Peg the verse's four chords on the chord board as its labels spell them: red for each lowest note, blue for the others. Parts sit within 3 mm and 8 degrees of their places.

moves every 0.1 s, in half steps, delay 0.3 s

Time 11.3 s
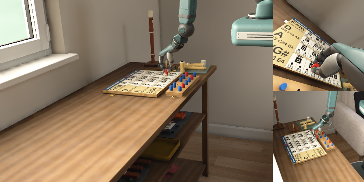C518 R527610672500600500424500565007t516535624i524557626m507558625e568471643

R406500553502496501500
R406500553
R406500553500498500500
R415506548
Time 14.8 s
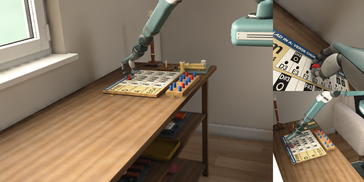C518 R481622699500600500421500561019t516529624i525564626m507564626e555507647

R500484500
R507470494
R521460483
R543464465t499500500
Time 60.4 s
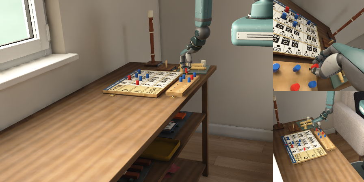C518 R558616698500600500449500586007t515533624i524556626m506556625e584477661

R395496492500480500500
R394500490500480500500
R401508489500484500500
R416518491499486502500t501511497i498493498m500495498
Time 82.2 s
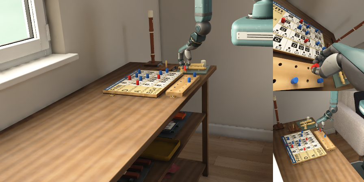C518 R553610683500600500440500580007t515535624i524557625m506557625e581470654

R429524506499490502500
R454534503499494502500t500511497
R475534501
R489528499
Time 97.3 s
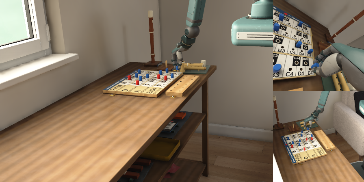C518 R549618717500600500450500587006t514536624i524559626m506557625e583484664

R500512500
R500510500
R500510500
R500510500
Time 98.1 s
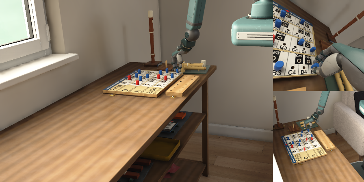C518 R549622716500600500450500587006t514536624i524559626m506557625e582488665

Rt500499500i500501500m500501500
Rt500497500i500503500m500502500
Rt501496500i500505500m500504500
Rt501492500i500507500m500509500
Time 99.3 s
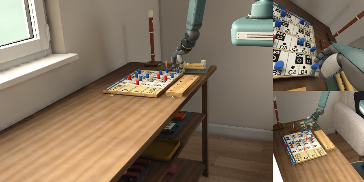C518 R549622716500600500450500587024t515527624i524566626m506566625e583487665

R507434490
R516424475
R524420458
R531428448
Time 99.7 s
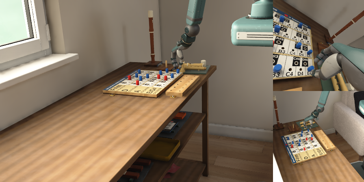C518 R549612716500600500450500587024t515527624i524566626m507566626e585477661

R532442447
R528462456
R519476469
R510488485
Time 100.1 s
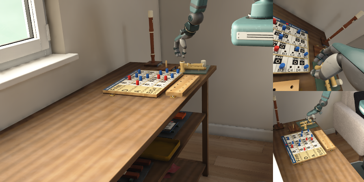C518 R554597707500600501450499587024t515527624i524566626m507566626e590462653

R503496495
hold
hold
hold
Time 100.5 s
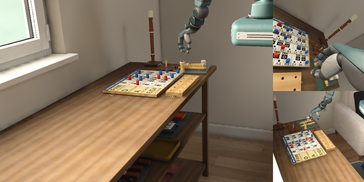C518 R558592701500600500450500587024t515527624i524566626m507566626e592458650

hold
hold
hold
hold
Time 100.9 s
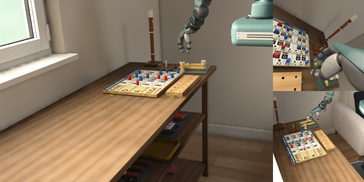C518 R558592701500600500450500587024t515527624i524566626m507566626e592458650

hold
hold
hold
hold
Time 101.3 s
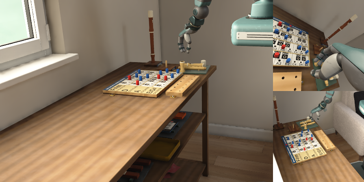C518 R558592701500600500450500587024t515527624i524566626m507566626e592458650

done
